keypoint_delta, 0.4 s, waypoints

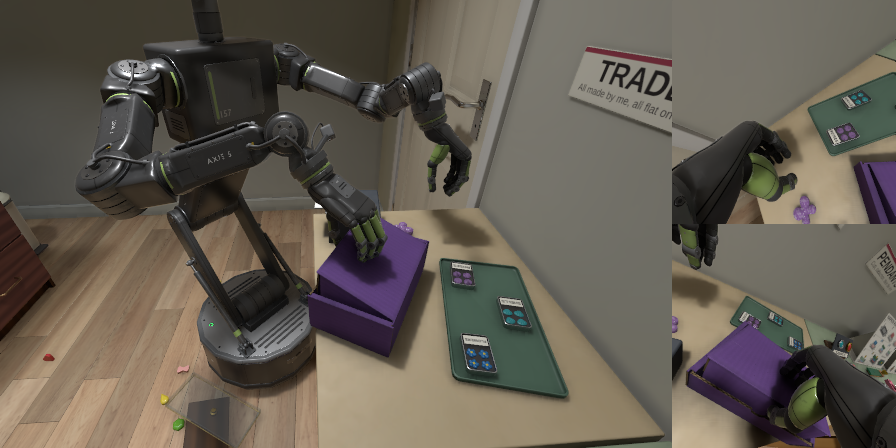R 33 363 465, 4 100 -1, 90 -4 -43, 49, tips 16 17 124, 21 80 125, 4 82 125, -13 75 122, -27 77 109. L 234 340 638, -18 96 -20, -98 -18 6, 22, tips 15 -28 125, 21 -65 125, 4 -66 125, -13 -66 122, -27 -68 109. Base. Camera 481, 0 56 83, 100 0 0

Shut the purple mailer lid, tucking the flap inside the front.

R506524498482492506472506511t500502500i500497500m501496500r500499500l500498500 L500500500496499500505501500t500500499i500500500m500500500r500499500l500500500 B500500500
